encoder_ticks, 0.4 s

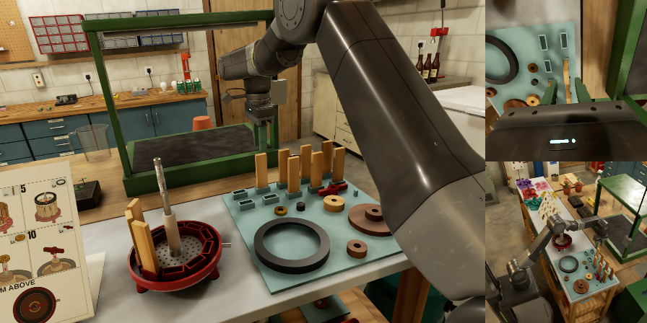R joints -7 55 44 0 81 -84, 737 16 170, 0 0 -100, 100 2 0, 34. Torso joints 514. Base. Camera -14 273 471, 88 -24 -41, -29 -96 -7
1970,2674,2549,2048,2967,1090,34,514,0,0,2048

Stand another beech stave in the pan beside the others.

1970,2697,2576,2048,2917,1091,34,514,0,0,2048
